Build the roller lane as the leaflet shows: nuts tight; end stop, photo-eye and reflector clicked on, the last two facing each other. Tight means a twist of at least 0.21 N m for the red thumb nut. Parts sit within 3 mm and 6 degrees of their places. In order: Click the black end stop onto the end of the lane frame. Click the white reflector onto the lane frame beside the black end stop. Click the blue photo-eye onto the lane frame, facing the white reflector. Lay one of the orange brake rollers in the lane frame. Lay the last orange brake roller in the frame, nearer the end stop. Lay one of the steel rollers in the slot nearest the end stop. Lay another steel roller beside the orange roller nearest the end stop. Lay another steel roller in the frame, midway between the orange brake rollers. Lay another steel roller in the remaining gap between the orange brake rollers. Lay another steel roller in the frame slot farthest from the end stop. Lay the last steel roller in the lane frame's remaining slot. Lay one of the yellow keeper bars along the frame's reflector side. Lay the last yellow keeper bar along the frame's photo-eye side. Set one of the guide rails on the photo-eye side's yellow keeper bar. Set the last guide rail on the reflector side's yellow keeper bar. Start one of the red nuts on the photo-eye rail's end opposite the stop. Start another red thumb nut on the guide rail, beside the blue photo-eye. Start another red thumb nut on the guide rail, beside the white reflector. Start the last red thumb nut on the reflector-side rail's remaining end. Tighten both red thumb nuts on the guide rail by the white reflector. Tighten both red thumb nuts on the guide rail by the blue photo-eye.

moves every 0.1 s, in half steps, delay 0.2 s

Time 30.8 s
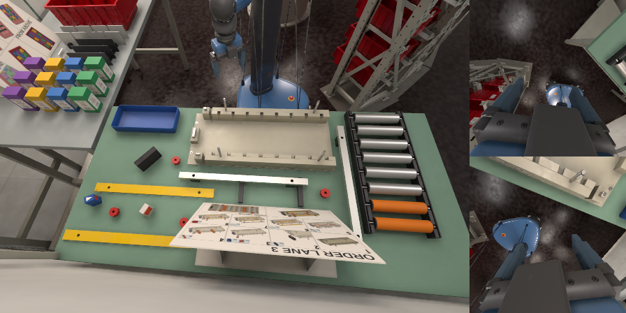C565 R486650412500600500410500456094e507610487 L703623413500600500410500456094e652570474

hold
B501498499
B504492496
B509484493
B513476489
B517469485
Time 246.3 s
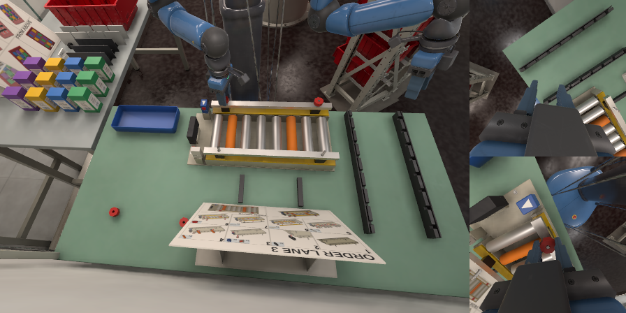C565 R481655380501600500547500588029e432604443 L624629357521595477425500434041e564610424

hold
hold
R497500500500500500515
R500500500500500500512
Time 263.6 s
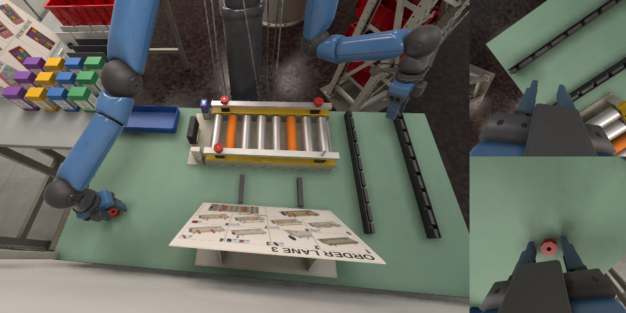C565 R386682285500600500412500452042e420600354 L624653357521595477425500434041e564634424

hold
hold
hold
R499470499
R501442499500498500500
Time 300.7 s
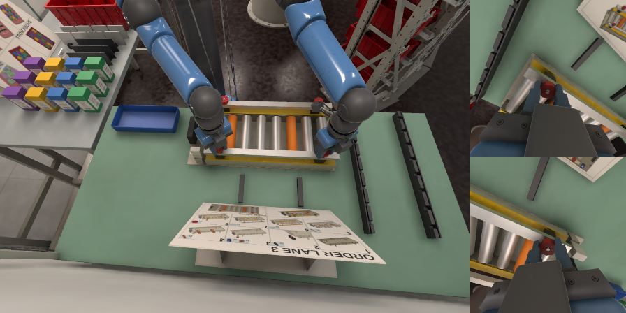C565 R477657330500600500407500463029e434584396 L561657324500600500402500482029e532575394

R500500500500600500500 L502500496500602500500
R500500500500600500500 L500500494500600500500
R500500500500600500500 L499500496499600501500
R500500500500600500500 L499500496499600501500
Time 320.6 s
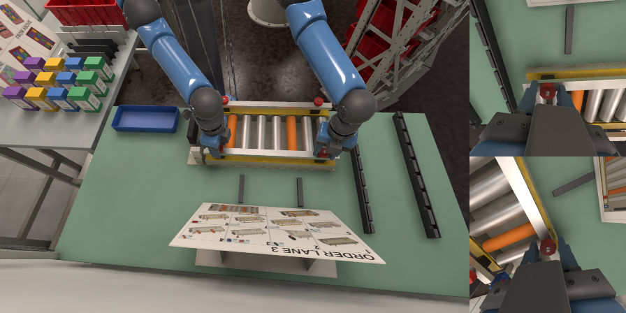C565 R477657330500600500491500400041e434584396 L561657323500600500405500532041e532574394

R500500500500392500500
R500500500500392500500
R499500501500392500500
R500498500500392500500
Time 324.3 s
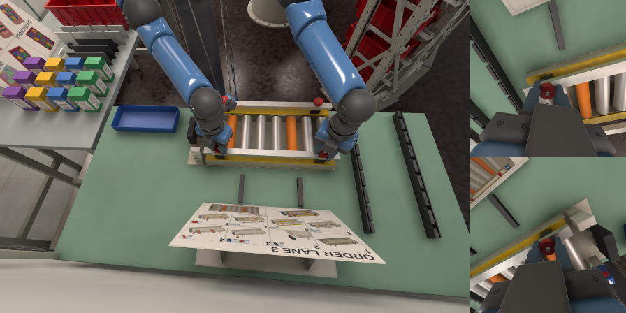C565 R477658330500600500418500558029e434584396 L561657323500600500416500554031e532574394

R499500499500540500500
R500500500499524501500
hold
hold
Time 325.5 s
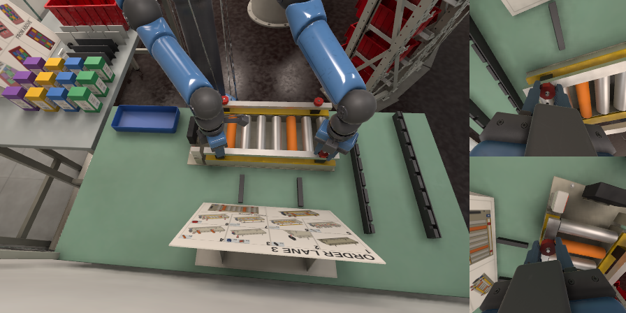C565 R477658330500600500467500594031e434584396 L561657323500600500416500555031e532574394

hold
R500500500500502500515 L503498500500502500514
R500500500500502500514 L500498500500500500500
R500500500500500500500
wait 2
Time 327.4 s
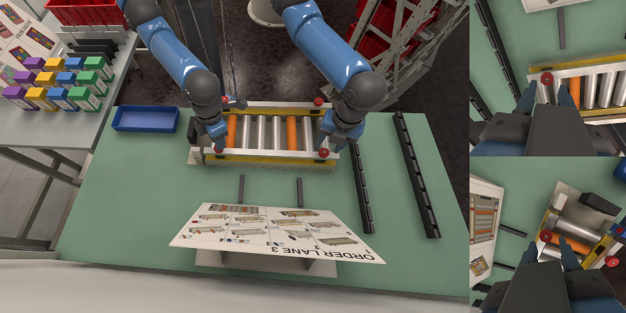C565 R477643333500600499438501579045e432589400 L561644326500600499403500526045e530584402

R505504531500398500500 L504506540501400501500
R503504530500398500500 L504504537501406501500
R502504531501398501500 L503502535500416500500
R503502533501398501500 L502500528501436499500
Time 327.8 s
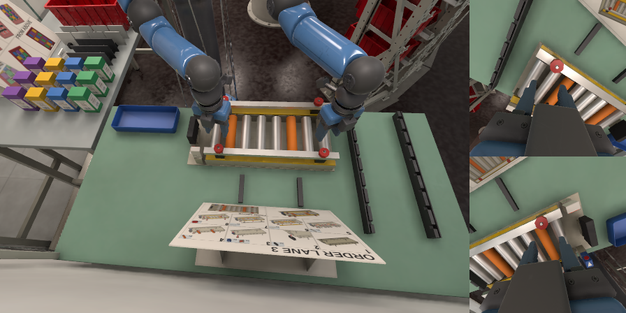C565 R478644340500600499401500512045e430593406 L562646336499600500412499452045e529591410

R503504533500398500500 L501500518503458500500
R503504530500404500500 L501498507500478500500
R500504527500414500500 L500500503
R502500520500434500500
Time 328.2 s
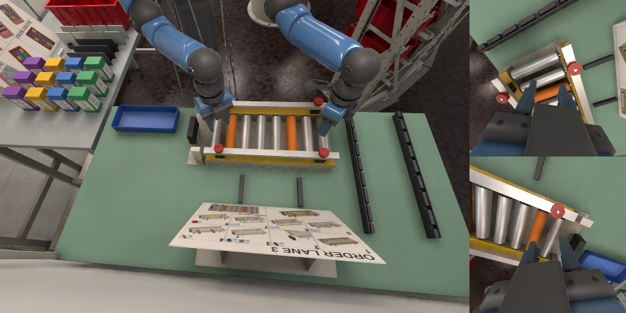C565 R478644347500600500421500439045e429596411 L562646341500600500440500420045e528593413

R502500514501456501500
R501500507500478500500
hold
hold
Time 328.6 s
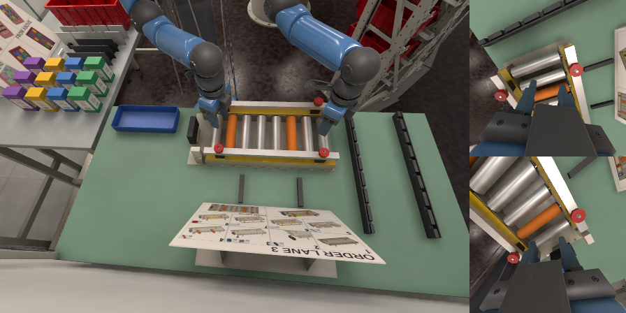C565 R479645351500600500455500410045e428597413 L562646341500600500441500419045e528593413

hold
B496501500
B483503500
B468507500
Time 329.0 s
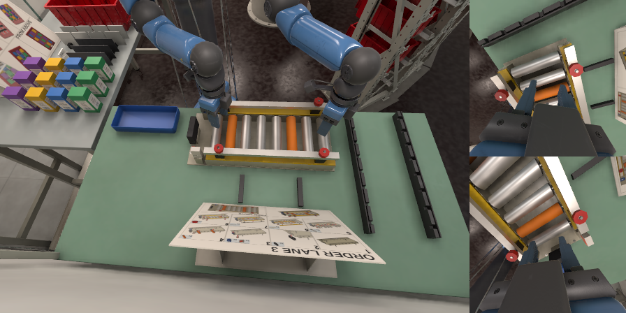C565 R479645352500600500456500410045e428598414 L562646341500600500441500419045e528593414

B459509500
B459509501
R501494510499500501500 B466507501
B481504500
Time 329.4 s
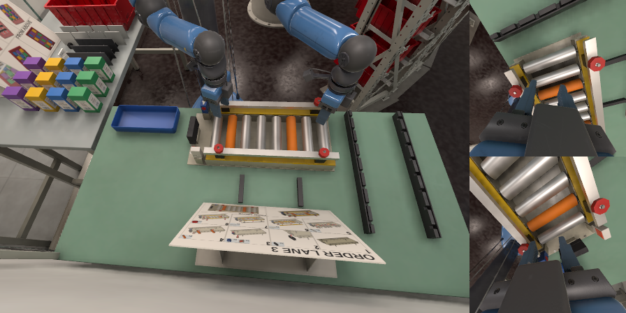C565 R481645369500600500456500410045e430597430 L564645358500600500441500419045e530593430

hold
hold
R498508483
R500500500
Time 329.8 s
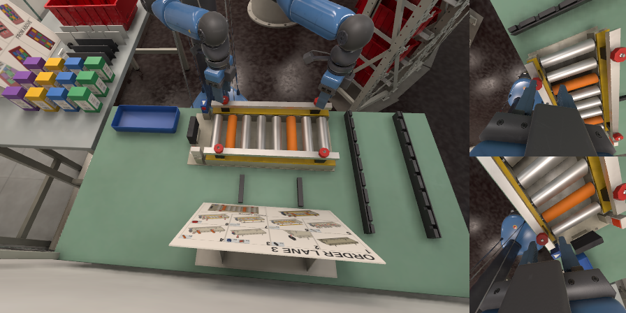C565 R481645372500600500456500410045e431597435 L564646362500600500441500419045e530593435

hold
hold
hold
hold
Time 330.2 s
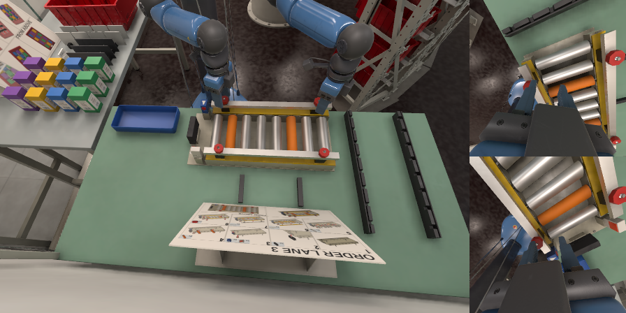C565 R481645374500600500456499410045e431597434 L564645363500600500441500419045e530593435

hold
R499502493500496500500 L499502493500496500500 B500500500
R500498503500480500500 L501496504500480500500
R501492513500460500500 L501490516500458500500
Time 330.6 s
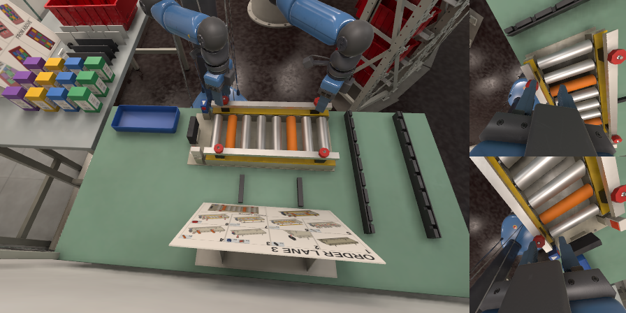C565 R481645373500600500457500410045e431597435 L564646362500600500442500418045e530594435

R501488516500434500500 L501486521500432500500
R501488513500412500500 L501484521500412500500
R500488508500402500500 L501484518500402500500
R500488508501400501500 L501484518501398501500
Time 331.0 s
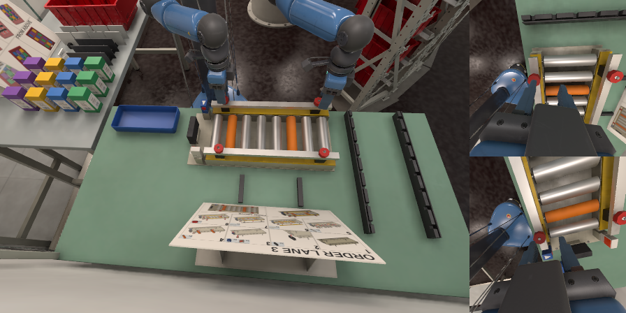C565 R481643376500600499514499401045e430598436 L565643367500600499497499400045e530595438

R500490511501398501500 L502484520501398501500
R501488513500398500500 L501486521501398499500
R501486513501398499500 L501490524501398499500
R500486514501398499500 L501500521500406500500
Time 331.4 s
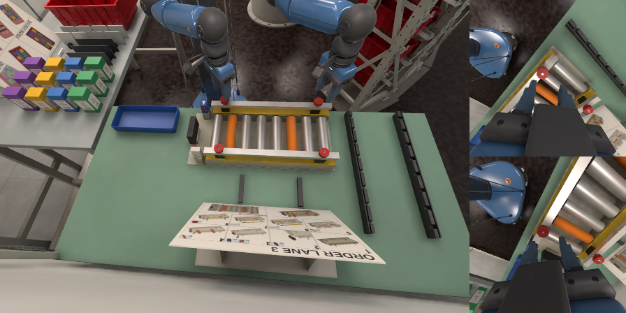C565 R481641377500600500573500432045e430599437 L565640371500600500562500421045e529597441

R500496511500400500500 L500528514500434500500
R501510510500406500500 L500550506500466500500
R500532506500434500500 L501542501500488500500
R500550503500466500500 L500522500
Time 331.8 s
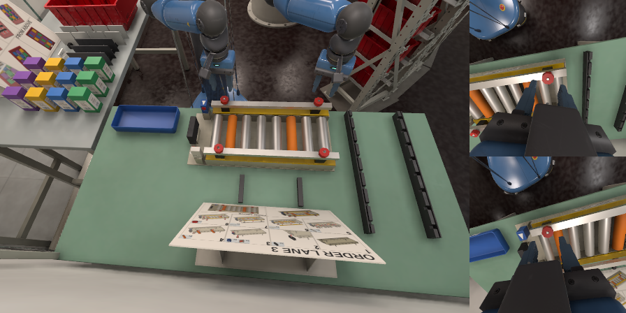C565 R481640380500600500600500502045e430599438 L565645374500600500592500462045e528599444

R498540504500486500500 L500508500500500500500
R499520501
hold
hold
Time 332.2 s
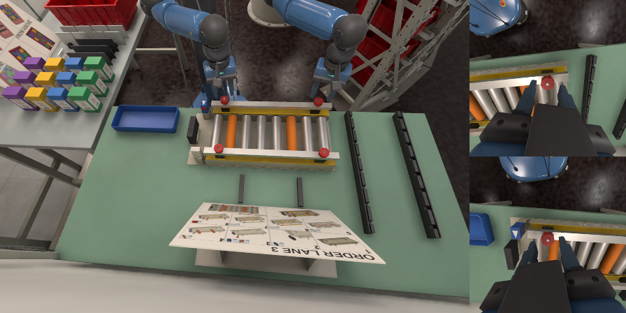C565 R481648381500600500598500518045e428600440 L565648374500600501593500463045e528599444

hold
R500500500
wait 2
R499516499 L500516500
R500534497 L499532499
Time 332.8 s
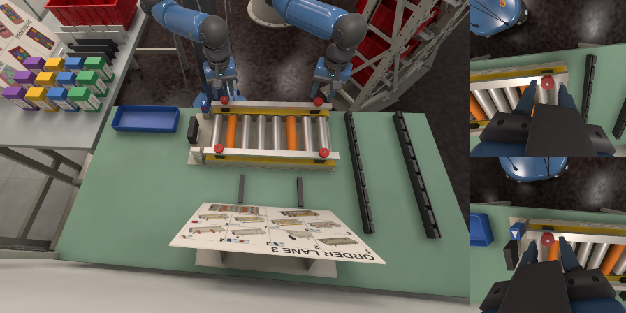C565 R481648381500600500598500518045e428600440 L565648374500600500593500463045e528599444

R500538497 L499538499
R500532497 L500532500499498499500
R500518500 L500518500
L500506500500500500500
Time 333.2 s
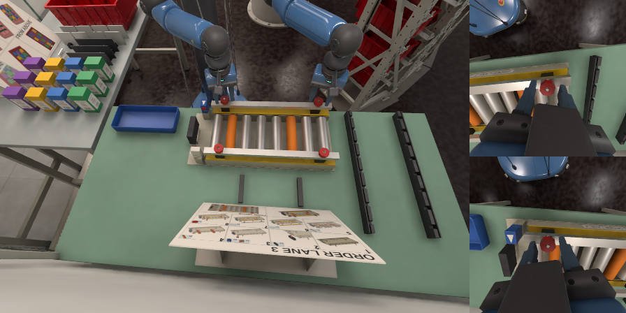C565 R481656380500600500598500518045e428600440 L565656374500600500593500464045e528599444

hold
R499500501500500500474 L500498500500500500474
hold
hold
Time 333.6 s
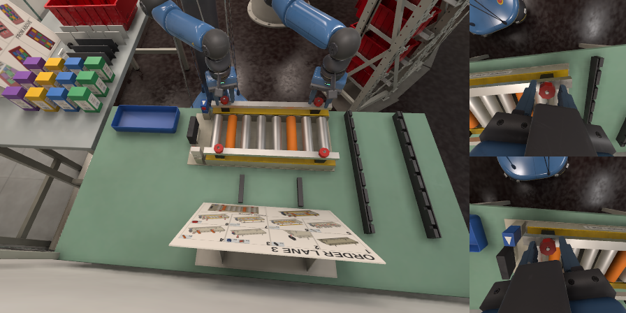C565 R481657380500600500598500518045e428601440 L565657373500600500593500464045e528599444

hold
R500498500
hold
hold
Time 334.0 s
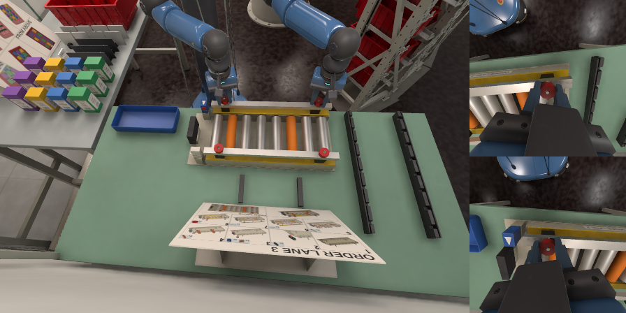C565 R481657380500600500598500518029e428601440 L565657373500600500593500464029e528599444

hold
R500498500500528500500 L501500501500526500500
R500498500500558500500 L501500501500554500500
R500498500500582500500 L501500501500578500500
R500498500500598500500 L501500501500594500500
R500498500500604500500 L501500501500598500500
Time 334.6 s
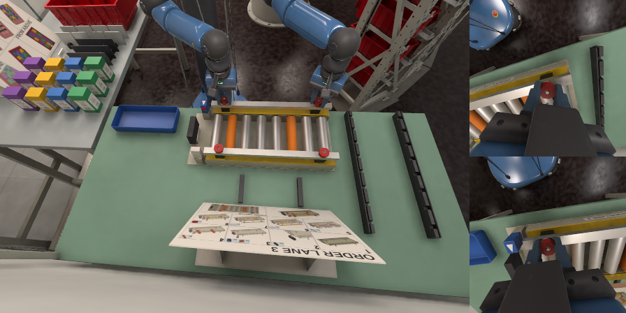C565 R481657380500600500598500478029e428601440 L565657373500600500574500432029e528599444

R500498500500606500500 L501500501500600500500
R500498500500606500500 L500500500500600500500
R500498500500606500500 L500500500500600500500
R500498500500606500500 L501500501500602500500
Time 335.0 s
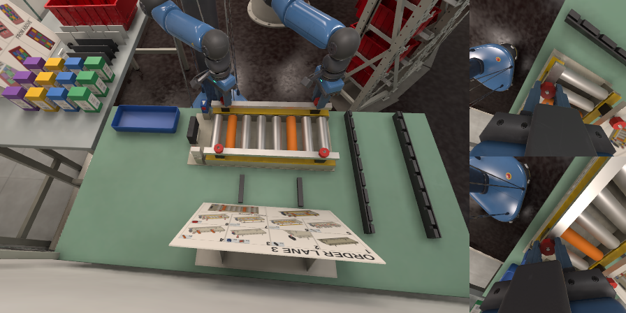C565 R481657380500600500552500414029e428601440 L565657373500600500506500400029e528599444

R500498500500606500500 L501500501500602500500
R500498500501608501500 L501500501500600500500
R500498500501608501500 L501500501500600500500
R500498500500606500500 L501500501501600501500
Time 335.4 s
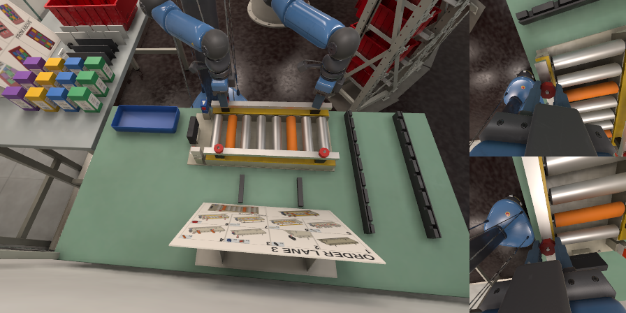C565 R481657380500600500472500404029e428601440 L565657373500600500434500425029e528600445

R500498500500606500500 L500500500501600501500
R500498500501606501500 L500500500500600500500
R500498500501606501500 L501500501500600500500
R500498500500606500500 L501500501501600499500
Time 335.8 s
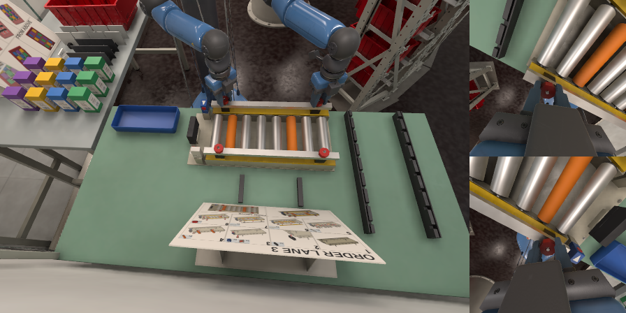C565 R481657380500600500411500455029e428601440 L565657373500600500400500492029e528600445

R500498500501606501500 L500500500501600499500
R500498500501606501500 L500500500500600500500
R500498500500606500500 L500500500501600499500
R500498500500606500500 L501500501501600499500
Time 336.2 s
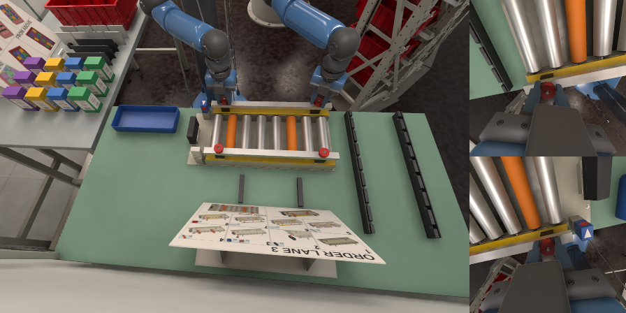C565 R481657380500600500406500534029e428601440 L565657373500600500423500564029e528599445

R500498500500608500500 L500500500500600500500
R500498500500608500500 L501500501500600500500
R500498500500606500500 L500500500500602500500
R500498500500606500500 L500500500501602499500
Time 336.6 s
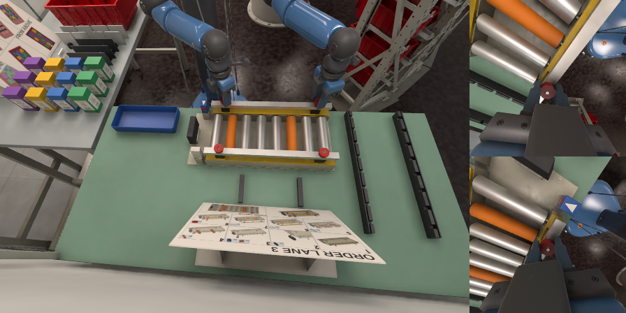C565 R481657380500600500462500592029e428601440 L565657373500600500489500599029e528599444

R500498500500604500500 L500500500500596500500
R500498500500588500500 L501500501500582500500
R500498500500566500500 L501500501500564500500
R500498500500538500500 L501500501500536500500
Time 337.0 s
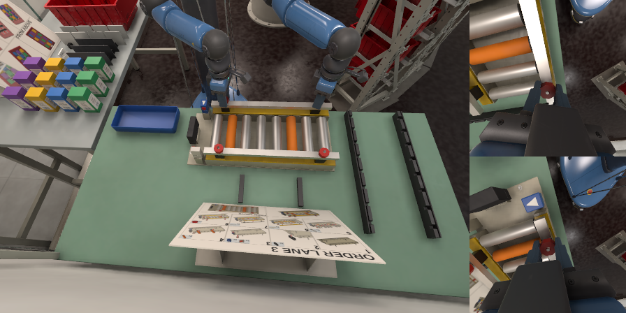C565 R481657380500600500536500593029e428601440 L565657373500600500557500582029e528599444

hold
hold
R500498500500500500514 L500500500500500500514
R500498500500500500512 L500500500500500500512
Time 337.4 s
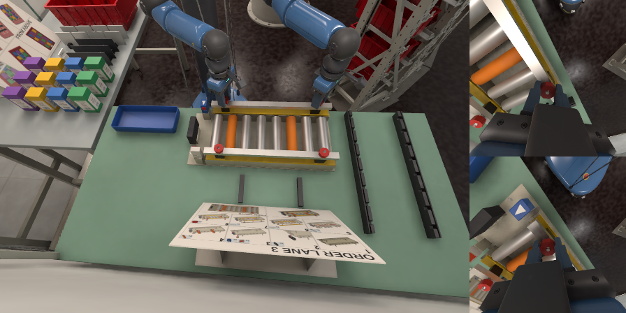C565 R481657380500600500551500586029e428601440 L565657373500600500570500572029e528599444

hold
hold
L500498500
R499500501
R499500501500496500500 L500498500500496500500
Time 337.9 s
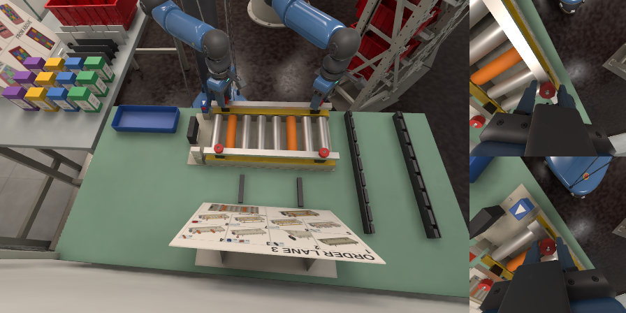C565 R481657380500600500551500586041e428601440 L565657373500600500570500572041e528599444

R499500501500472500500 L500500500500472500500
R500500500500444500500 L499500501500444500500
R500500500500420500500 L499500501500418500500
R500500500500402500500 L500498500501402499500
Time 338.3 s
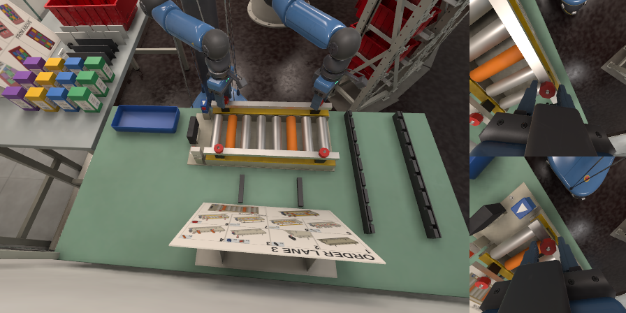C565 R481657380500600500537500593041e428601440 L565657373500600500558500581041e528599444

R499500501500394500500 L500498500501394499500
R499500501500392500500 L500500500500392500500
R500498500500392500500 L500500500500392500500
R500498500501392501500 L501498501500392500500
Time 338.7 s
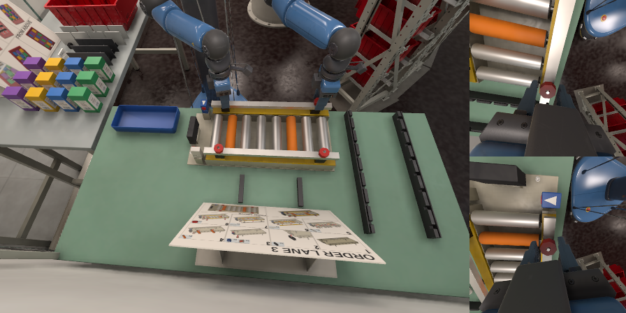C565 R481657380500600500463500593041e428601440 L565657373500600500486500599041e528599444

R500500500501392501500 L499498501499392499500
R501500501500392500500 L499500501500394500500
R500498500501392499500 L500500500500392500500
R500500500501392499500 L500500500500392500500
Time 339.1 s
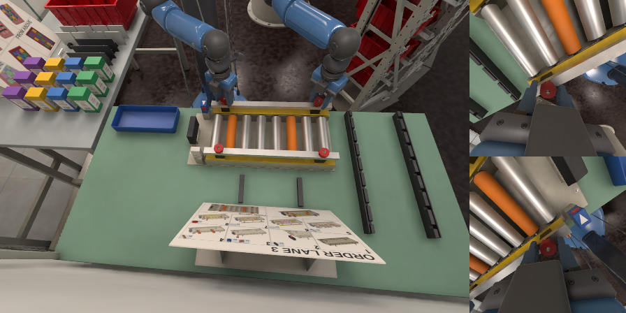C565 R481657380500600500406500535041e428601440 L565657374500600500417500556041e528599444

R500500500500392500500 L500500500500392500500
R499500501500392500500 L500498500500392500500
R499498501500392500500 L500498500500392500500
R500498500500394500500 L500500500500394500500
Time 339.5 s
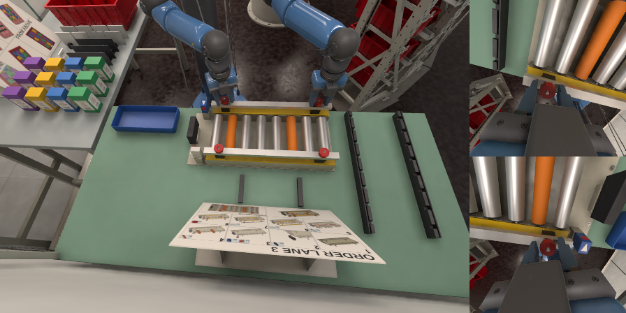C565 R481657380500600500411500454041e428601440 L565657373500600500403500476041e528599444

R500500500500394500500 L500500500500392500500
R500500500500392500500 L499500501500392500500
R500500500500392500500 L499498501500392500500
R500498500500392500500 L500498500500392500500
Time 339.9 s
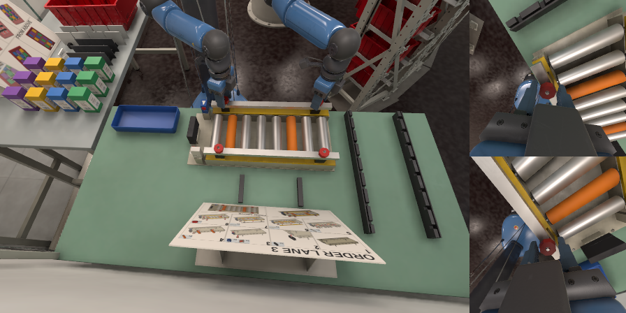C565 R481657380500600500474500404041e428601440 L565657373500600500452500412041e528599444

R500498500500392500500 L500500500499394499500
R500500500500392500500 L501500501499394499500
R501500501501392499500 L501500501500392500500
R500498503501392499500 L500498500500392500500
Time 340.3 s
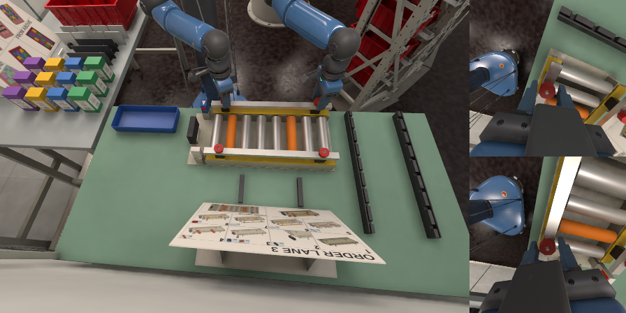C565 R481657380500600500554500416041e428600440 L565657373500600500532500405041e528599444

R500498500499392499500 L500498500500392500500
R499500499499396499500 L499500501500394500500
R499500501500412500500 L499500501500410500500
R499500501500432500478 L500500500500432500478
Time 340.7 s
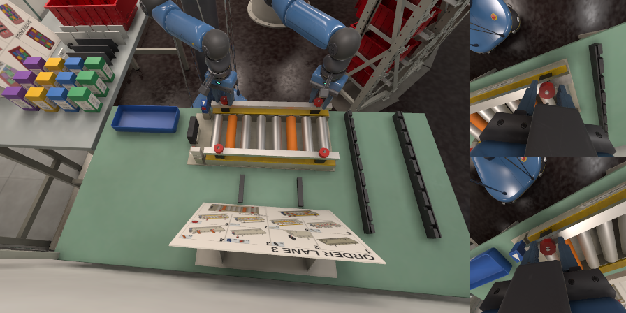C565 R481657380500600500599500483041e428601440 L565657373500600500592500460041e528599444

R500500500500462500500 L500498500499462499500
R500500500500488500500
hold
hold
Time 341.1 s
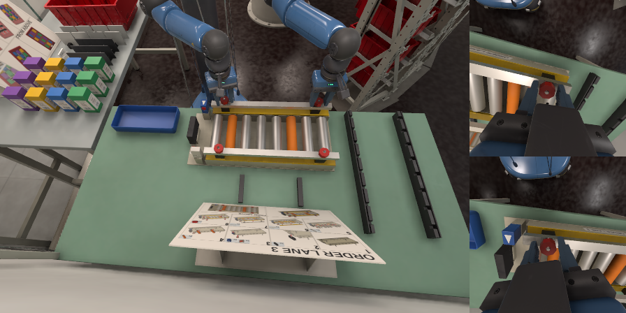C565 R481657380500600500597500525029e428601440 L565657373500600500600500501029e528599445

L500500500500500500500
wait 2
R500500500500526500500 L501500501500526500500
R500500500500554500500 L501500501500554500500
R500500500500576500500 L500500500500576500500
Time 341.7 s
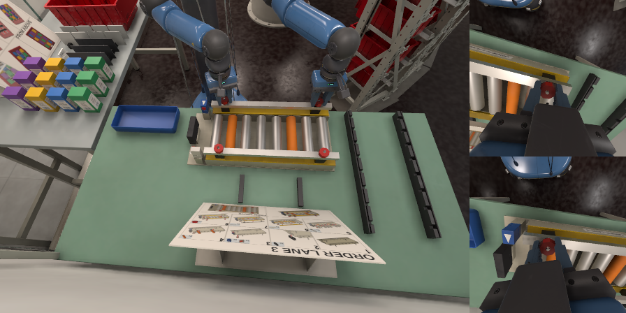C565 R481657380500600500599500517029e428601440 L565657373500600500600500493029e528599444

R499500501500592500500 L500500500500592500500
R500500500500600500500 L500500500500600500500
R500500500500600500500 L500500500500600500500
R500500500500600500500 L500500500500600500500
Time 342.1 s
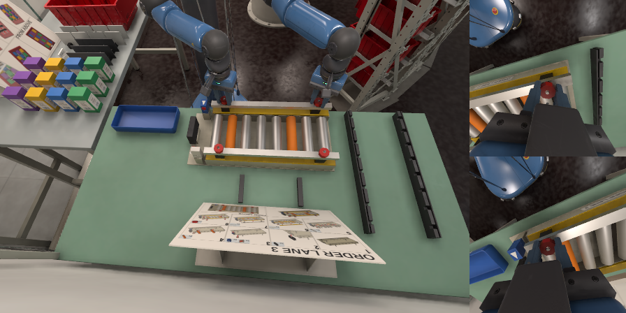C565 R481657380500600500588500452029e428601440 L565657373500600500574500433029e528599445

R500500500500600500500 L500500500500600500500
R500500500500600500500 L501500501500600500500
R500500500501600501500 L501500501500600500500
R500500500501600501500 L500500500501600499500
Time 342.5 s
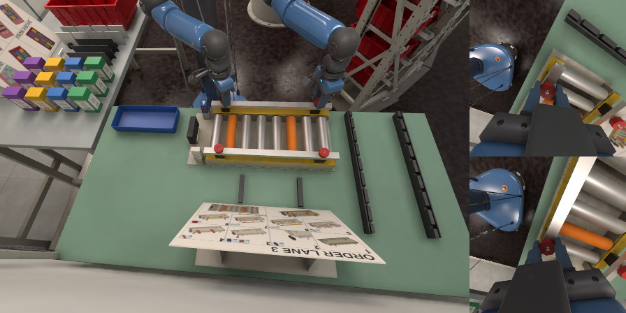C565 R481657380500600500529500404029e428601440 L565657373500600500506500400029e528599445

R500500500500600500500 L500500500501600499500
R500500500501600501500 L500500500500600500500
R500500500501600501500 L501500501500600500500
R500500500500600500500 L501500501501602499500
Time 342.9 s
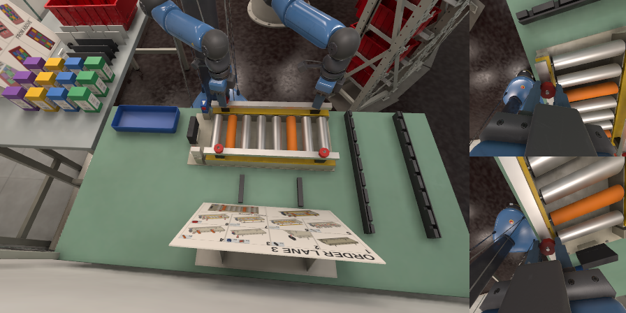C565 R481657380500600500454500411029e428601440 L565657373500600500435500424029e528599444

R500500500500600500500 L501500501501600499500
R500500500500600500500 L500500500500600500500
R500500500500602500500 L501500501500600500500
R500500500500602500500 L501500501501600499500
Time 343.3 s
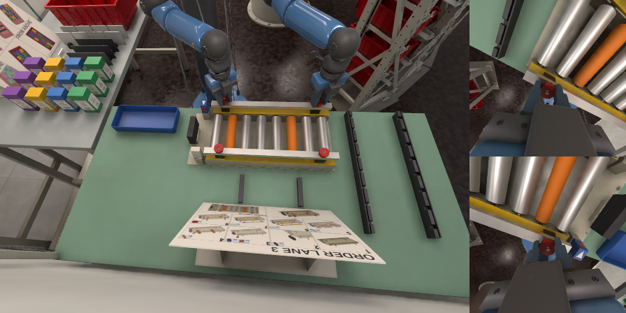C565 R481657380500600500405500468029e428601440 L565657373500600500400500492029e528599444

R500500500500600500500 L501500501501600499500
R499500499500600500500 L501500501500600500500
R499500499500600500500 L501500501500600500500
R499500499500600500500 L501500501500600500500
